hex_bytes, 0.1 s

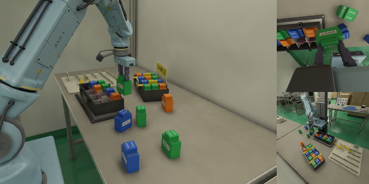R -70 251 812, 1 100 0, 59 -1 -81, 35. Base. Camera 441, 0 38 93, 100 -1 0

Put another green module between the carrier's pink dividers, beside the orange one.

7B96EA7FF7FD8018409EF800800800
